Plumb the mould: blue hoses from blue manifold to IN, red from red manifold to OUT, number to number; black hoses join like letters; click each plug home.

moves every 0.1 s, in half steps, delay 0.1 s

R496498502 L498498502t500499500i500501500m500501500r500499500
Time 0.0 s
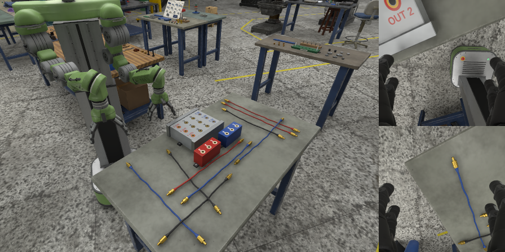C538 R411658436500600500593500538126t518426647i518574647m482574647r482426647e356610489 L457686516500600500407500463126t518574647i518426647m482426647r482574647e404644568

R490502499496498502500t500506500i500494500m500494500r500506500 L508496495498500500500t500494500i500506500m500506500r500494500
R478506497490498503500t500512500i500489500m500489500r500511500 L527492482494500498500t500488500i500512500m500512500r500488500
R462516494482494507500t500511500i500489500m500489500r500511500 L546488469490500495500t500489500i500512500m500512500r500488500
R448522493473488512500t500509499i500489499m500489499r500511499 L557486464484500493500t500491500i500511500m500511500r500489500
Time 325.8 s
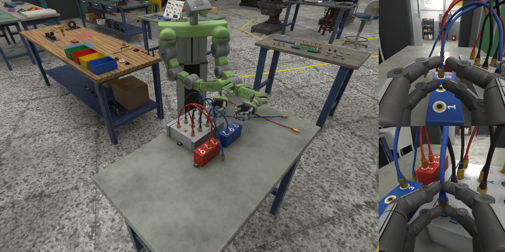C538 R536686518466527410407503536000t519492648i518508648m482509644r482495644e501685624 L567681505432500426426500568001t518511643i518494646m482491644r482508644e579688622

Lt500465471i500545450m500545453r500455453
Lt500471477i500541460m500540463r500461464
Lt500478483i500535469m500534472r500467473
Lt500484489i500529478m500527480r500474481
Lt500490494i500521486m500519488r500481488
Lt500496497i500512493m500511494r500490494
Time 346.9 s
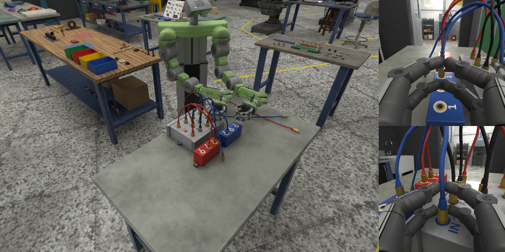C538 R535688515463500407407499537003t518492646i518511647m482514646r482488645e500692625 L567681505432500426426500568000t518510643i518494645m482491644r482507643e578689622

Lt500472483i500536471m500537473r500464473
Lt500461469i500548448m500549450r500452451
Lt500467474i500543456m500544458r500457458
Lt500473480i500538466m500538467r500463468
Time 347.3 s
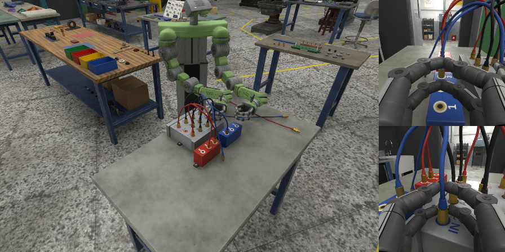C538 R535688515463500407407499537003t518492646i518511647m482514646r482488645e500692625 L567681505432500426426500568000t518505641i518497643m482495642r482503641e578689622

Lt500480486i500532475m500532476r500470477
Lt500486491i500525483m500524484r500477484
Lt500492495i500517490m500516490r500485491
Lt500498498i500508496m500507496r500493496
Lt500503501i500499501m500499501r500502501
Lt500505502i500495503m500495503r500505503
hold
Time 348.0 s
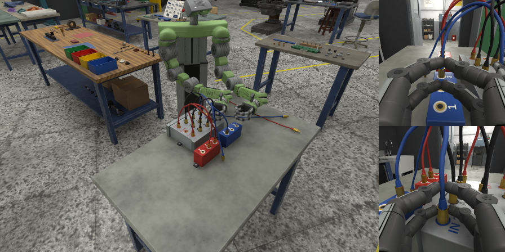C538 R535688515463500407407499537003t518492646i518511647m482514646r482488645e500692625 L567681505432500426426500568000t518510642i518495644m482492643r482506643e578689622

Lt500495499i500507497m500506497r500495498
Lt500476487i500532477m500532478r500469478
Lt500463472i500547452m500547454r500454454
Lt500465472i500544452m500544455r500456455
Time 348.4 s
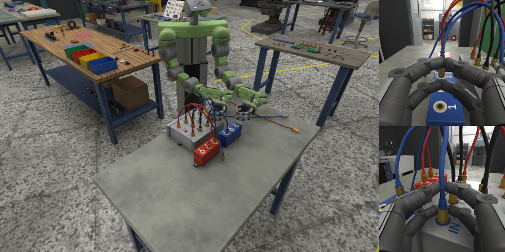C538 R535688515463500407407499537003t518492646i518511647m482514646r482488645e500692625 L567681505432500426426500568000t518506642i518497643m482494642r482504641e578689622

Lt500472479i500540463m500538466r500462466
Lt500478485i500534472m500532475r500469475
Lt500484489i500528479m500525482r500476482
Lt500490493i500520487m500518489r500483489
Lt500496497i500511493m500510495r500491495
Lt500502501i500502500m500501501r500499501
Lt500505503i500495504m500495504r500505504
Li500496503m500495503
